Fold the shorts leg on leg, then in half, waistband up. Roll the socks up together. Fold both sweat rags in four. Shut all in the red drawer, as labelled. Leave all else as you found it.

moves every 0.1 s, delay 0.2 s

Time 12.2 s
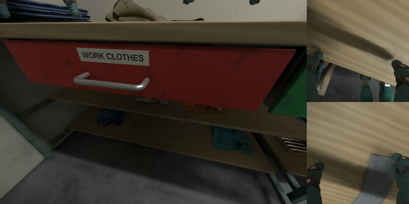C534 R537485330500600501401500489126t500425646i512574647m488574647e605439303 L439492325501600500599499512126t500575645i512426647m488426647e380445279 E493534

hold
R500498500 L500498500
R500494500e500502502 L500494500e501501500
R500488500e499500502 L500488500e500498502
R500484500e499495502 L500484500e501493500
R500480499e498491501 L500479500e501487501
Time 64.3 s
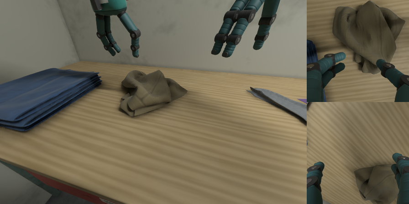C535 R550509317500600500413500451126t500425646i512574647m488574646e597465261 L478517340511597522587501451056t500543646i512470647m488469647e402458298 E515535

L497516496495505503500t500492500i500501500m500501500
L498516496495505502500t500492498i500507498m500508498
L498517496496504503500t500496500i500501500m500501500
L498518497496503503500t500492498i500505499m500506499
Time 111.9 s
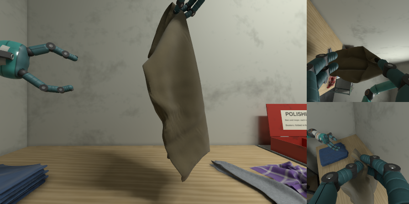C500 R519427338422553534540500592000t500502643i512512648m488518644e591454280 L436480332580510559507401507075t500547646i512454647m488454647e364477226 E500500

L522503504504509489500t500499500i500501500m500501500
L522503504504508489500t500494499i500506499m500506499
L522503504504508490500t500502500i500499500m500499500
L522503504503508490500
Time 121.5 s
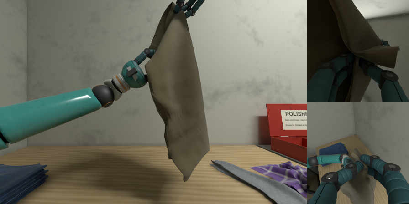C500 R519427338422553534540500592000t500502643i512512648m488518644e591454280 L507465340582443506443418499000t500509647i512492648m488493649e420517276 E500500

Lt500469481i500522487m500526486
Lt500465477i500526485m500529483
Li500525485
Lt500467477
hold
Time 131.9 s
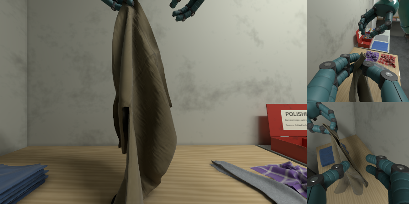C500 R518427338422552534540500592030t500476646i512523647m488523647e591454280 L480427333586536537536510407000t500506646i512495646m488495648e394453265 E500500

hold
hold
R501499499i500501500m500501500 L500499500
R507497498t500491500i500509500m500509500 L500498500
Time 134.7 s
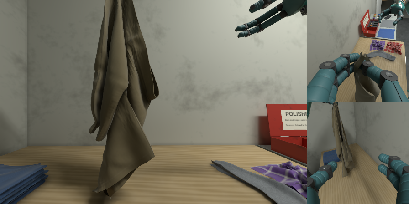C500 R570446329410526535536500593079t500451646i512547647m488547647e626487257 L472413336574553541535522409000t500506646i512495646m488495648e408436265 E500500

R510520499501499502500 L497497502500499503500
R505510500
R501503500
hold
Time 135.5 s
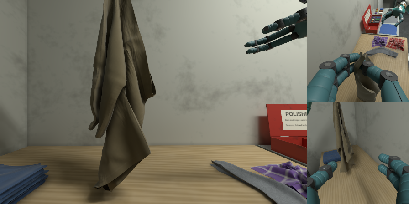C500 R575457329408521534535500594079t500451646i512547647m488547647e628495254 L471412337571556542534524409000t500506646i512495646m488495648e411434265 E500500

hold
hold
hold
hold
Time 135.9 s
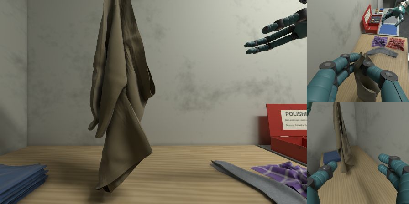C500 R575457329408520534535500594079t500451646i512547647m488547647e628495254 L471412337571556542534524409000t500506646i512495646m488495648e411434265 E500500

hold
hold
hold
hold
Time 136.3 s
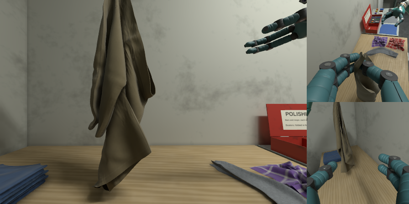C500 R575457329408520534535500594079t500451646i512547647m488547647e628495254 L471412337571556542534524409000t500506646i512495646m488495648e411434265 E500500

hold
hold
hold
hold
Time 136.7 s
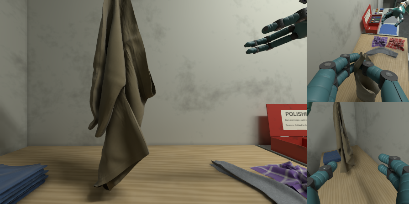C500 R575457329408520534535500594079t500451646i512547647m488547647e628495254 L471412337571556542534524409000t500506646i512495646m488495648e411434265 E500500

hold
hold
hold
hold
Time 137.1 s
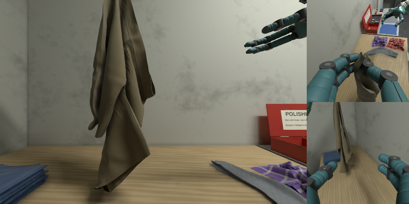C500 R575457329408520534535500594079t500451646i512547647m488547647e628495254 L471412337571556542534524409000t500506646i512495646m488495648e411434265 E500500

hold
hold
hold
hold
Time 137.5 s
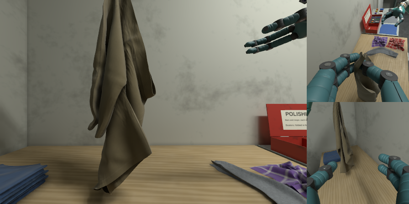C500 R575457329408520534535500594079t500451646i512547647m488547647e628495254 L471412337571556542534524409000t500506646i512495646m488495648e411434265 E500500

hold
hold
hold
hold
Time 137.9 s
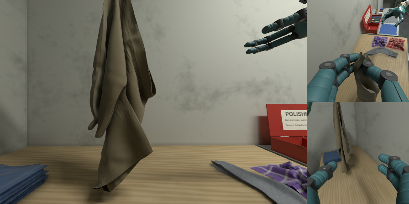C500 R575457329408520534535500594079t500451646i512547647m488547647e628495254 L471412337571556542534524409000t500506646i512495646m488495648e411434265 E500500

hold
hold
hold
hold
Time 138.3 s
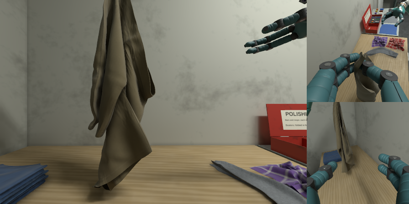C500 R575457329408520534535500594079t500451646i512547647m488547647e628495254 L471412337571556542534524409000t500506646i512495646m488495648e411434265 E500500

hold
hold
hold
hold
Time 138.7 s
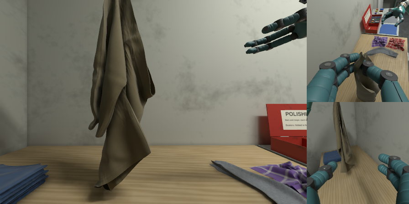C500 R575457329408520534535500594079t500451646i512547647m488547647e628495254 L471412337571556542534524409000t500506646i512495646m488495648e411434265 E500500

hold
hold
hold
hold
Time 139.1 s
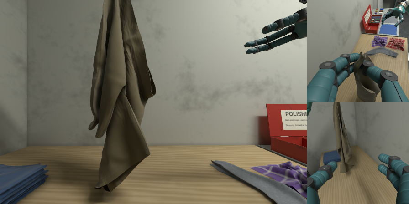C500 R575457329408520534535500594079t500451646i512547647m488547647e628495254 L471412337571556542534524409000t500506646i512495646m488495648e411434265 E500500

hold
hold
hold
hold
hold
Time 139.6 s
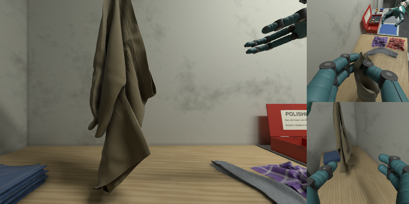C500 R575457329408520534535500594079t500451646i512547647m488547647e628495254 L471412337571556542534524409000t500506646i512495646m488495648e411434265 E500500

hold
hold
hold
hold
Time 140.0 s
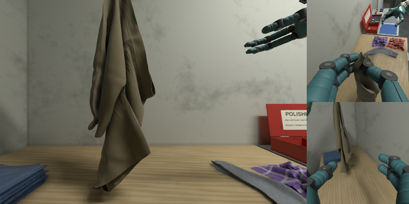C500 R575457329408520534535500594079t500451646i512547647m488547647e628495254 L471412337571556542534524409000t500506646i512495646m488495648e411434265 E500500

hold
hold
hold
hold
hold
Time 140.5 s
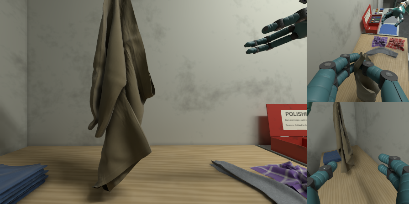C500 R575457329408520534535500594079t500451646i512547647m488547647e628495254 L471412337571556542534524409000t500506646i512495646m488495648e411434265 E500500

hold
hold
hold
hold
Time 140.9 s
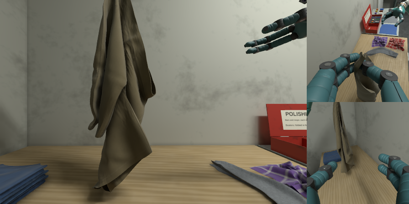C500 R575457329408520534535500594079t500451646i512547647m488547647e628495254 L471412337571556542534524409000t500506646i512495646m488495648e411434265 E500500

hold
hold
hold
hold
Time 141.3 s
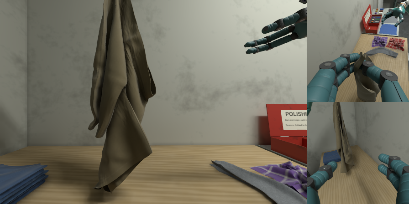C500 R575457329408520534535500594079t500451646i512547647m488547647e628495254 L471412337571556542534524409000t500506646i512495646m488495648e411434265 E500500

hold
R494502498500501499500t500505500i500495500m500496500
R488505496500503499500
R482507495501505499500m500496500
R477509494501505499500t500503500i500495500m500495500
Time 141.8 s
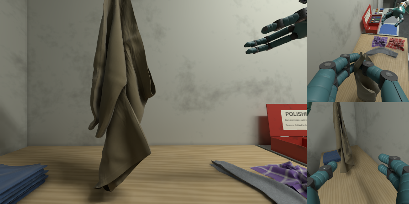C500 R574457329408521535535500594078t500452646i512547647m488547647e628495253 L471412337571556542534524409000t500506646i512495646m488495648e411434265 E500500

R474510494501506499500t500503500i500495500
R474511495501506498500t500504500m500495500e506503488
R474511495501506498500t500501500i500499500m500499500
R475510495501506499500t500507499i500494499m500494499
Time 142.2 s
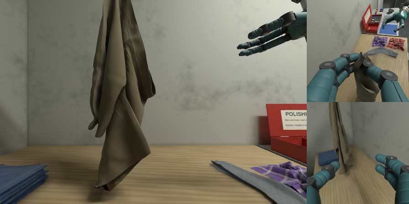C500 R564461327412522542543498590067t500457646i512541647m488541647e630499249 L471412337571556542534524409000t500506646i512495646m488495648e411434265 E500500

R475511496501506499500t500502500i500499500m500498500
R475511497501507498500t500507499i500495499m500495499
R474511497501507498500t500499500i500502500m500501500
R474510497501506499500
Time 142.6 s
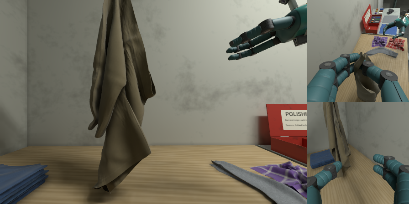C500 R553466325417523551551496586058t500462645i512536646m488537646e632499245 L471412337571556542534524409000t500506646i512495646m488495648e411434266 E500500

R475510498501506499500
R475511498501506498500
R475511498501506498500
R475511499500506499500
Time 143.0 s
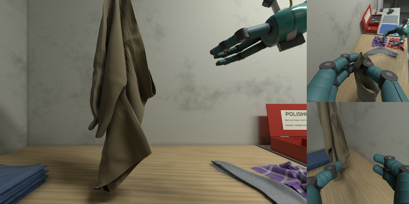C500 R542471324423524559559493580059t500462645i512538646m488537646e633495245 L471412337571556542534524409000t500506646i512495646m488495648e411434266 E500500

R475511499500506499500
R475512499501506498500
R475512499501505499500
R475511500501504499500
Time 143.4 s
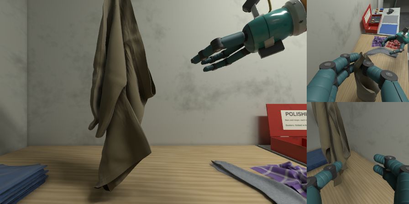C500 R530476324430525567567490574059t500461645i512538646m488538646e628496253 L471412337571556542534524409000t500506646i512495646m488495648e411434265 E500500

R476510502
R476511504
R476512507
R476512508e480510517
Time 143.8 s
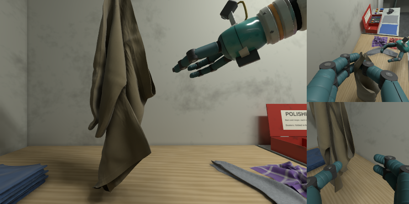C500 R521480324434525571570489570059t500461645i512538646m488538646e622500260 L471412337571556542534524409000t500506646i512495646m488495648e411434265 E500500

R477512509
R478511510
R482510508
R487507506
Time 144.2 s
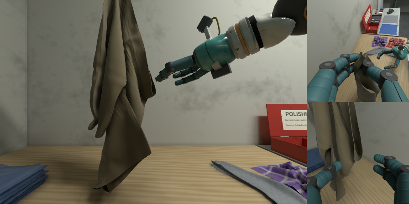C500 R510486327434525571570489570059t500461645i512538646m488538646e613505267 L471412337571556542534524409000t500506646i512495646m488495648e411434265 E500500

R493503503
hold
hold
hold
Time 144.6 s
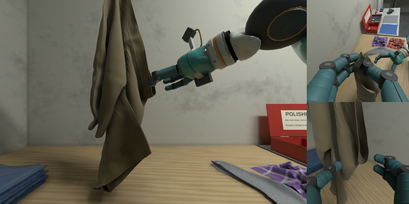C500 R504489330434525571570489570059t500461645i512538646m488538646e607509271 L471412337571556542534524409000t500506646i512495646m488495648e411434265 E500500

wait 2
R499501503
R497502506
R494502510
R492503513
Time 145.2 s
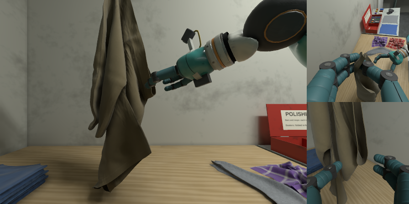C500 R504489331434525571570489570059t500461645i512538646m488538646e606509271 L471412337571556542534524409000t500506646i512495646m488495648e411434265 E500500

R491503514
R492503514
R492503514
R492503513
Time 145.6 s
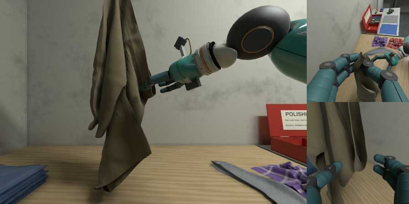C500 R500490336434525570570489570059t500461645i512538646m488538646e603510273 L471412337571556542534524409000t500506646i512495646m488495648e411434265 E500500

R493502510e494498505
R496502508
hold
R499500501
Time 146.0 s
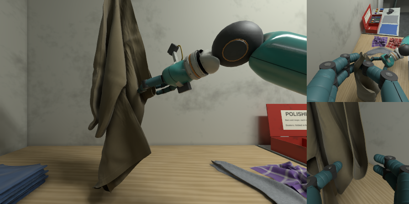C500 R497491341434525570570489570059t500461645i512538646m488538646e599509275 L471412337571556542534524409000t500506646i512495646m488495648e411434265 E500500

hold
hold
hold
hold
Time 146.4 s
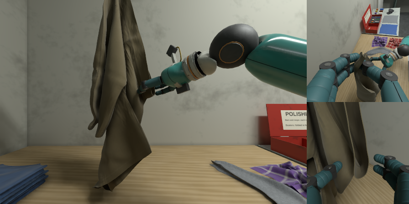C500 R497492342434525571570489570059t500461645i512538646m488538646e598509276 L471412337571556542534524409000t500506646i512495646m488495648e411434265 E500500

hold
hold
Rt500503500i500497500m500497500
Rt500505500i500495500m500495500
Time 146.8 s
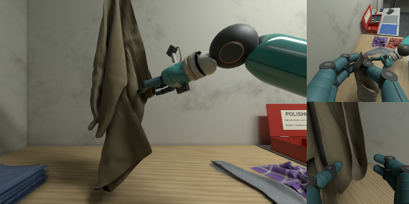C500 R497492342434525571570489570059t500461645i512538646m488538646e598509276 L471412337571556542534524409000t500506646i512495646m488495648e411434265 E500500

hold
Rt500505500i500495500m500495500
Rt500505500i500495500m500495500
Rt500505500i500495500m500495500
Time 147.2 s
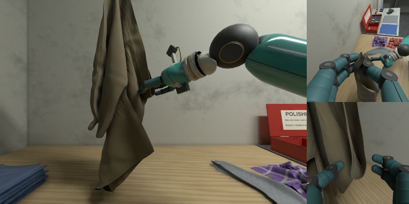C500 R497492342434525571570489570051t500465645i512534646m488534646e598509276 L471412337571556542534524409000t500506646i512495646m488495648e411434265 E500500

Rt500505500i500495500m500495500
Rt500505500i500495500m500495500
Rt500505500i500495500m500495500
Rt500505500i500495500m500495500
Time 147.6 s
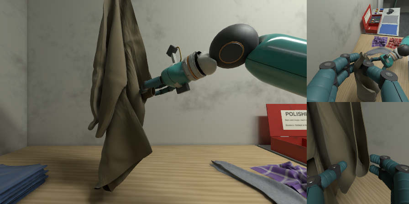C500 R497492342434525571570489570038t500472645i512528646m488527646e598509276 L471412337571556542534524409000t500506646i512495646m488495648e411434265 E500500

Rt500505500i500495500m500495500
Rt500505500i500496500m500495500
Rt500505500i500495500m500495500
Rt500505500i500496500m500495500
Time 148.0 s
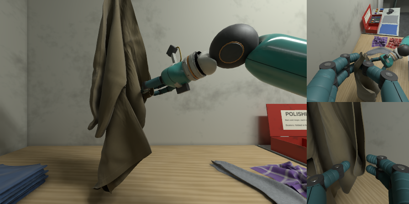C500 R497492342434525571570489570028t500477645i512523646m488522646e598509276 L471412337571556542534524409000t500506646i512495646m488495648e411434265 E500500

Rt500505500i500496500m500495500
Rt500505500i500495500m500495500
Rt500504500m500495500
Rt500505500i500495500m500495500
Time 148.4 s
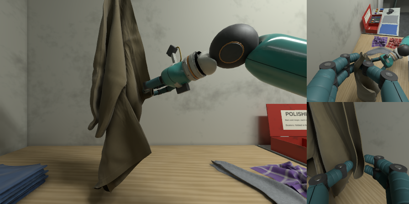C500 R497492342434525571570489570017t500483645i512518646m488517647e598509276 L471412337571556542534524409000t500506646i512495646m488495648e411434265 E500500

Rt500505500i500495500m500495500
Rt500505500m500495500
Rt500505500i500495500m500495500
Rt500505500i500495500m500495500
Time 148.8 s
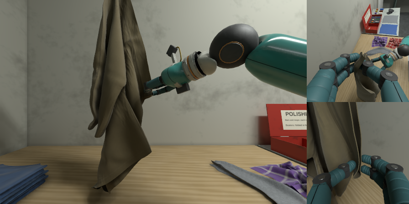C500 R497492342434525571570489570006t500489645i512513646m488511647e598509276 L471412337571556542534524409000t500506646i512495646m488495648e411434265 E500500

Rt500505500i500495500m500495500
Rt500505500i500495500m500494500
Rt500506499i500494499m500493499
Rt500502499i500493499m500492499
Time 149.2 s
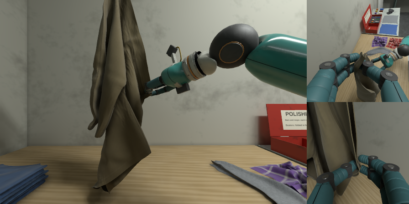C500 R497492342434525571570489570000t500492646i512509647m488508648e598509276 L471412337571556542534524409000t500506646i512495646m488495648e411434265 E500500

Ri500493499m500495498
Ri500492499m500496498
Rt500516493i500490495m500488494
Rt500527485i500482489m500479489
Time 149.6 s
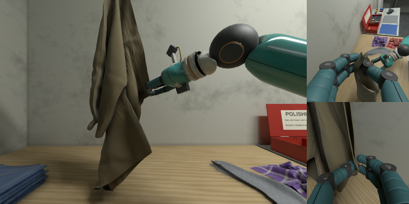C500 R497492342434525571570489570000t500490647i512506648m488506648e598509276 L471412337571556542534524409000t500506646i512495646m488495648e411434265 E500500

Rt500536476i500475483m500472483
Ri500476485
hold
Rm500472484
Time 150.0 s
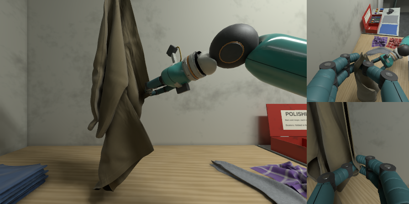C500 R497492342434525571570489570000t500493646i512504646m488505648e598509276 L471412337571556542534524409000t500506646i512495646m488495648e411434265 E500500

hold
hold
hold
hold
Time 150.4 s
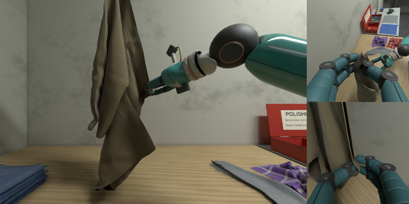C500 R497492342434525571570489570000t500493646i512504646m488505648e598509276 L471412337571556542534524409000t500506646i512495646m488495648e411434265 E500500

hold
hold
hold
hold
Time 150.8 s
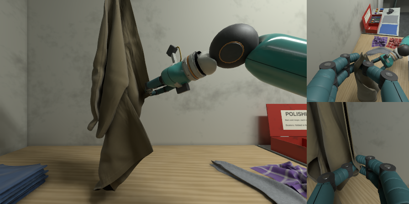C500 R497492342434525571570489570000t500493646i512504646m488505648e598509276 L471412337571556542534524409000t500506646i512495646m488495648e411434265 E500500

hold
hold
hold
hold
hold
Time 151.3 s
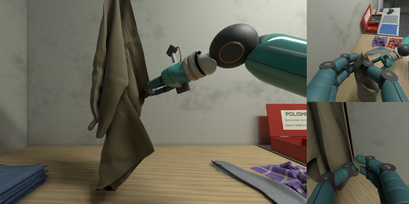C500 R497492342434525571570489570000t500493646i512504646m488505648e598509276 L471412337571556542534524409000t500506646i512495646m488495648e411434265 E500500

hold
hold
hold
hold
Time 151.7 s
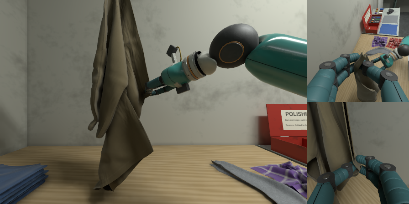C500 R497492342434525571570489570000t500493646i512504646m488505648e598509276 L471412337571556542534524409000t500506646i512495646m488495648e411434265 E500500

hold
hold
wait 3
R506497501500500498500 L498500502501500499500
R512494504501500496500 L495501506501499498500
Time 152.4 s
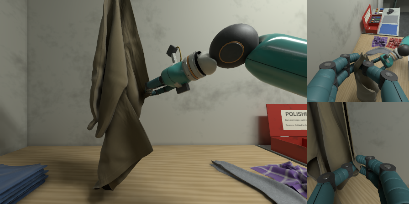C500 R497492342434525571570489570000t500493646i512504646m488505648e598509276 L471412337571556542534524409000t500506646i512495646m488495648e411434265 E500500

R518490507503500493500 L493503509500498498500
R522487509504501490500t500533478 L492505512500497497500
R524485509504501489500 L491506513500496497500
R523486510503500489500 L490506514500496497500
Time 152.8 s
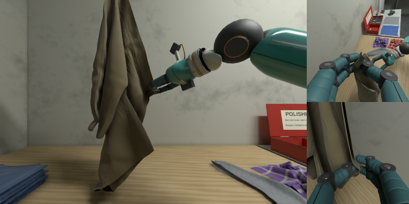C500 R503488344436528572569481569000t500493646i512504646m488505648e603502276 L469413340572554543537524410000t500506646i512495646m488495648e410436266 E500500

R522485511503500490500 L491506514500497497500
R520484511504501490500 L491507514500497496500
R519484511504501489500 L491508514500496496500
R517484512503501489500e504476499 L490507514500496497500
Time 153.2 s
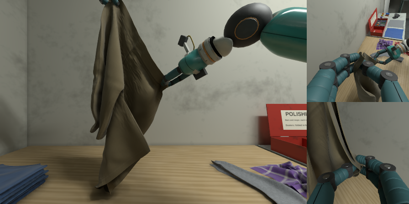C500 R511483348441533573566469568000t500493646i512504646m488505648e607494275 L465415346572551547542522412000t500506646i512495646m488495648e409438267 E500500

R514484512503500489500e502477500 L491508514500496497500
R513484512504500490500 L492508514500496497500
R510485513504501490500 L491510515499497497500
R508482513504501489500 L491508515500497496500
